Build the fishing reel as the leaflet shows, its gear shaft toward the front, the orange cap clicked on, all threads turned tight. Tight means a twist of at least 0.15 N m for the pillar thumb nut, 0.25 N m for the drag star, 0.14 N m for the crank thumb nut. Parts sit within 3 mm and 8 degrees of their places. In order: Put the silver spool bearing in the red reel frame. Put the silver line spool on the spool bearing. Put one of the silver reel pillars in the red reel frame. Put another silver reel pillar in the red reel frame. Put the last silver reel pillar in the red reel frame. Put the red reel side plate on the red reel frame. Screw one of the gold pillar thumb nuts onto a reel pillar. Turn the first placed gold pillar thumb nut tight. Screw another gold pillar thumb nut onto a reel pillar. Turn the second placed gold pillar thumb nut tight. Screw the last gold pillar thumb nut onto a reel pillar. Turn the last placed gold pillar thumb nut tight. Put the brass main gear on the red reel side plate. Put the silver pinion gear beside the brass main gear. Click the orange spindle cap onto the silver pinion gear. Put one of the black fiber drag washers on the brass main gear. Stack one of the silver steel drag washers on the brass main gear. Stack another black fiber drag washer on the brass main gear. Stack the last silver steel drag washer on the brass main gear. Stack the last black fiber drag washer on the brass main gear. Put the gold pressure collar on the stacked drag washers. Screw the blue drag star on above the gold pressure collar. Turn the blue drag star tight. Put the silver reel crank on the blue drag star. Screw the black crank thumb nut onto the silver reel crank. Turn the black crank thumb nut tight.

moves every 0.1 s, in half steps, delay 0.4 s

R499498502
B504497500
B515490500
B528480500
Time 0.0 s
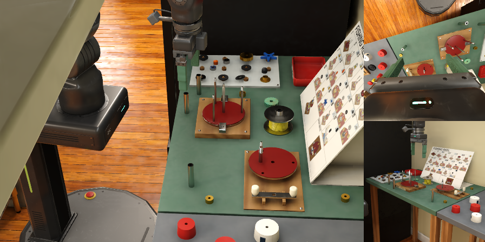C536 R497702572500600500527500596110e431615631

B538473500
B542470500
B540472500
B532478500
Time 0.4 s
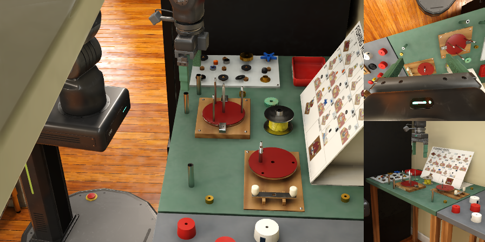C536 R501702568500600500527500596110e436615626

R496498505 B519487500
hold
hold
hold
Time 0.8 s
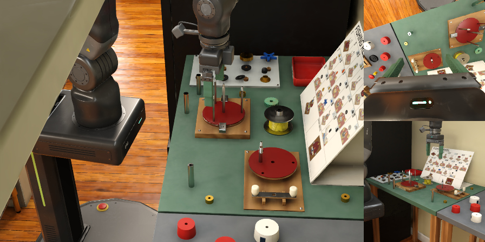C536 R515703551500600500527500596110e448615610

hold
hold
hold
hold
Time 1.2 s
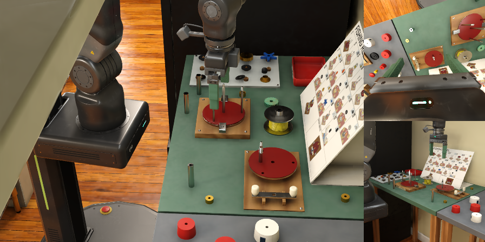C536 R515702550500600500527500596110e449615609

R499504528502500504460
R498510560503502508460
R500514591502502513460
R498518608504502514500
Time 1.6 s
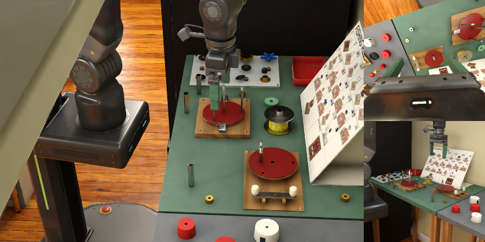C536 R516702550500600500527500596110e450615609

R499520616505502515460
R500520615505502515460
R500520615507502517471
R499522613507502517500
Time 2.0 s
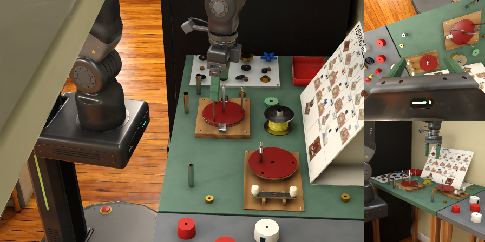C536 R516705567492600502528500596076e448615613

R499526613507502517500
R500530615507502517500
R499534613507502517500
R499536611507502517500
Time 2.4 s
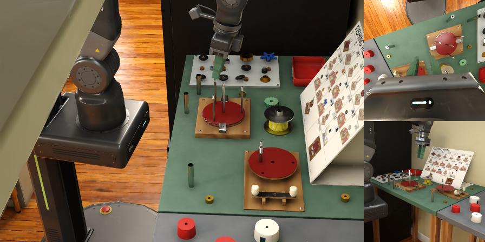C536 R515710591480598505529501596029e448614618

R500538609508504515500
R501542608508504515500
R501546608508502515500
R503548606508502515500
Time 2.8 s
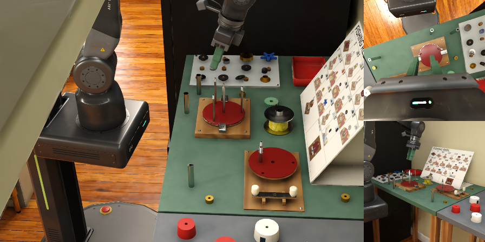C536 R515717615469595509530501595029e454616622

R501552605507504517500
R501556602507504517500
R501558599508502515500
R501558599508502515500
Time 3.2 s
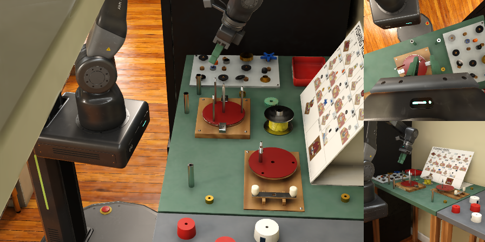C536 R515726637458590513532501595029e464619629

R501558599508504515500
R501558599508504515500
R501560599508502515500
R502560595508502512500
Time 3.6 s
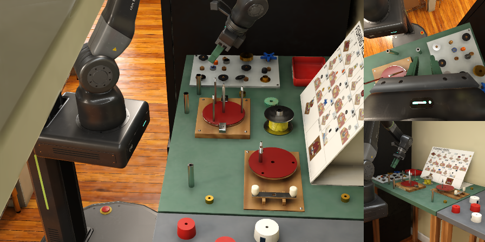C536 R515739659448584517533501594029e478626639

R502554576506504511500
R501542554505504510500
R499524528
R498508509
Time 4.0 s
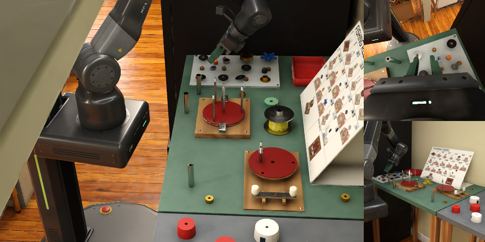C536 R515751680439576521534501594029e489637652

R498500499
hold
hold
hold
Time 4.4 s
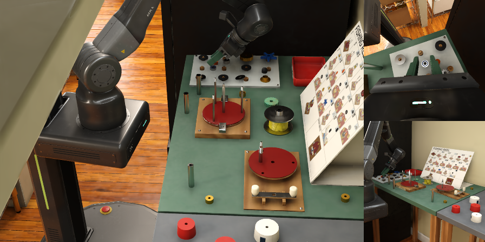C536 R515757687436573524536501593029e494642657

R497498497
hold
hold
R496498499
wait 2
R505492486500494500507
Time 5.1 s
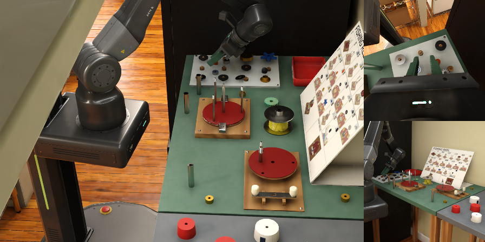C536 R515757687436573524536501593029e494642657

R511488472500488500500
R508496464503484500500
R500506463503480500500
R497506476500486500500
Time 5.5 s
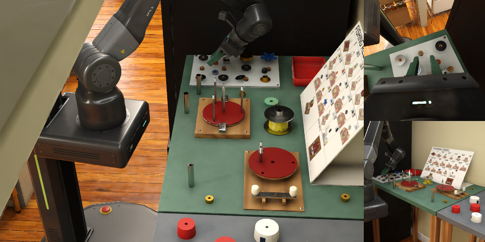C536 R515757686436573523534501594029e494642657

hold
hold
hold
hold
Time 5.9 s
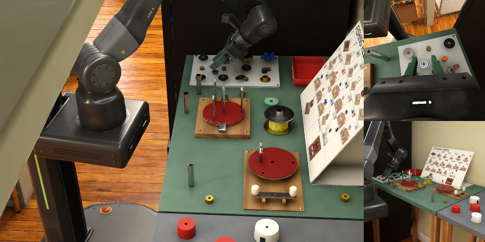C536 R516757680434573516523500597036e496643656

R498512499
R498524499
R500526500
R500518500
R498510499
hold
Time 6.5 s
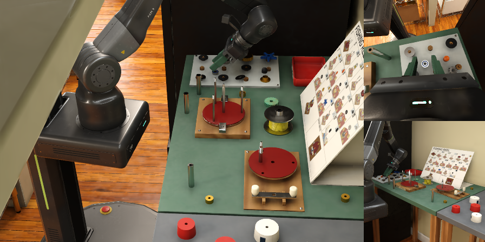C536 R516759680434573516523500597036e497645657

hold
hold
R498498499500500500464
hold
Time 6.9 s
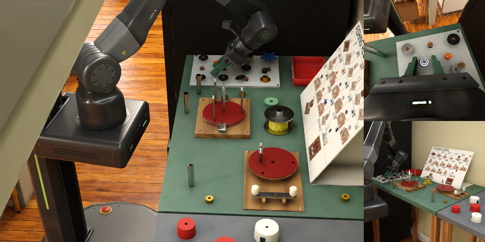C536 R517763680433573516523500597036e499647657

hold
hold
hold
hold
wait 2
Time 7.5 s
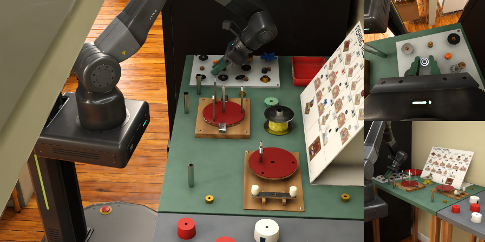C536 R517763680433573516523500597021e499647657

R498478487500508500500
R497456473500518500500
R498438451501524498500
R500430436500526500500
R501426426500530500500
R501428426500532500500
R499432422500532500500
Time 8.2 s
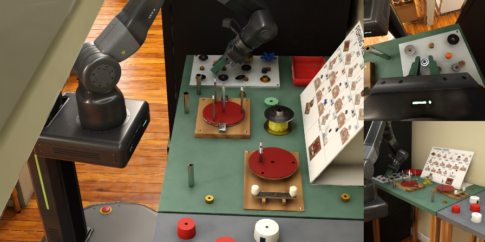C536 R517757676435573521531500595021e495640650

R500438418499534502500
R501444413500536500500
R503454409500536500500
R504466405500538500500
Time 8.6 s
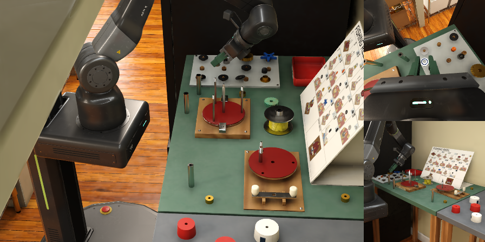C536 R518742661442573536552500586021e486630635

R504478402499538502500
R503488399499534502500
R502496401500530500500
R502504419500526500500
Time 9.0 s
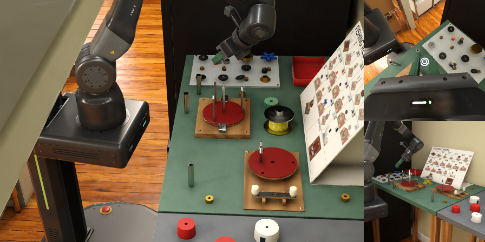C536 R519731642453573550573500569021e477624622

R500510442500522500500
R501510472500514500500
R499504492
hold
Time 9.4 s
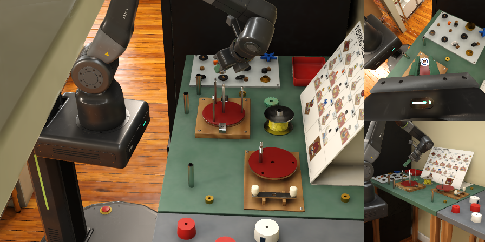C536 R520729621467573560588500548021e475624611

hold
hold
hold
hold
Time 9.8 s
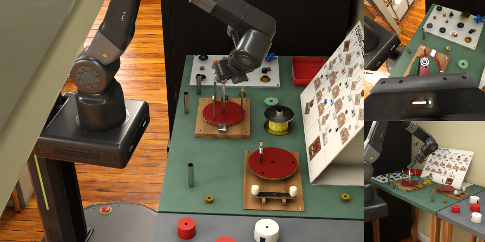C536 R521730615472573563591500541021e475624609

R499498502
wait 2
R499500502
hold
R499506502
R499512502498500499500
R499516502
R497516500
R497518500
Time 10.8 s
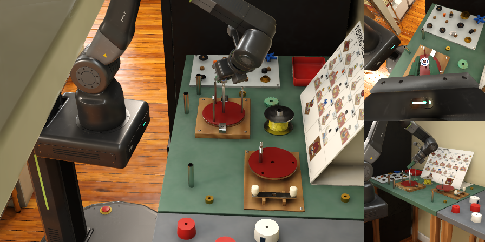C536 R521731616472573563591500541021e476624609

R499522502
R499534502
R497548500
R497556500
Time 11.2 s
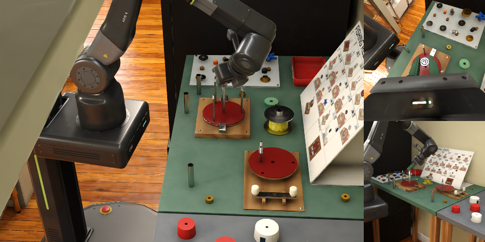C536 R521735616472573562591500541021e478625608

R499560502
R499560502
R497556500
R497542500
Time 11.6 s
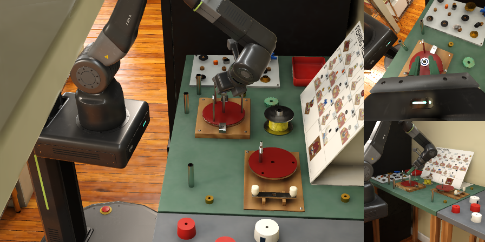C536 R521744616472573562591500541021e484629607

R497528500
R497512500
hold
hold
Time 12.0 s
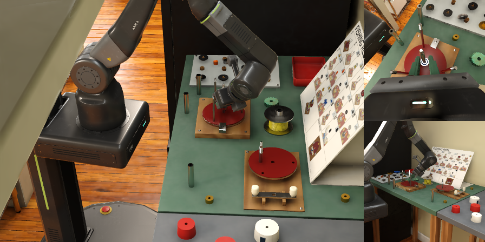C536 R521756616472573562591500541021e492635605

R499500502500500500510
R499500502500500500507
hold
hold
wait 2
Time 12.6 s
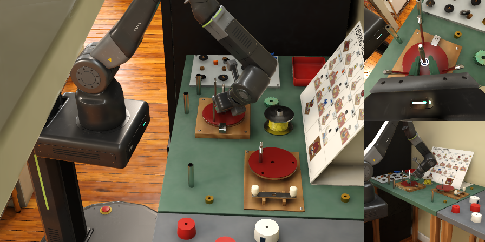C536 R521758616472573562591500541021e493636604

hold
hold
R503482487500500500508
R512464471
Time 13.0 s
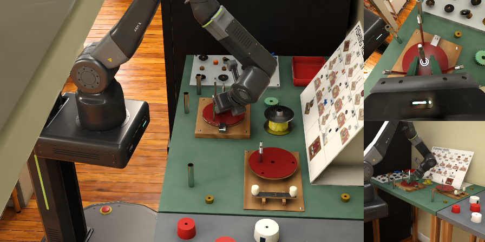C536 R521758616472573562591500541028e493636604

R523448456
R532442451497498500500
R549450453483490493500
R566466465469482484500
R582486482456474475500
R594502492447468467500
